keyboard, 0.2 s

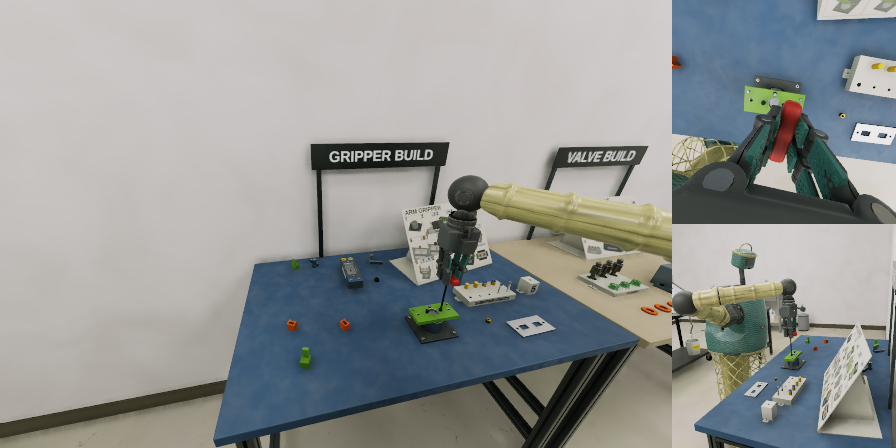R 312 371 515, 0 100 -1, 100 0 6, 19. Base. Camera 560, 0 39 92, 100 0 0

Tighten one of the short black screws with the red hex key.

> d1 q10 x19
